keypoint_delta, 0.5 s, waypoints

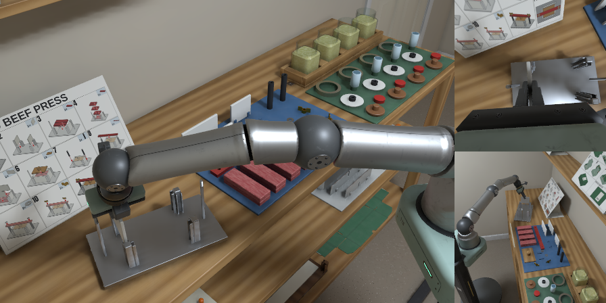R -253 745 707, -20 90 39, 89 0 46, 7. Base. Camera 892, -1 63 78, 100 1 0

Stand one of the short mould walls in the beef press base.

R500560500506500503494500497 B500500500
